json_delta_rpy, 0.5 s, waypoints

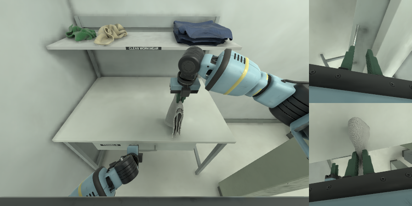R 534 -122 1061, 18 -1 -98, -1 -100 0, 11. L 407 99 790, 65 -2 -76, 76 1 65, 28. Base. Head 0 43. Camera 137 0 1414, 73 0 -68, 0 -100 0

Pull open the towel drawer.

{"right": {"position": {"x": 0.1, "y": 0.2, "z": 0.0}, "rotation": {"roll": 0.0, "pitch": -0.1, "yaw": 0.0}, "grip": 0.06}, "left": {"position": {"x": -0.9, "y": -16.7, "z": -27.7}, "rotation": {"roll": 1.3, "pitch": 0.4, "yaw": 0.3}}, "base": {"forward": 0.2, "left": 0.0, "turn_left": 0.0}, "head": {"pan": 0.0, "tilt": -0.1}}
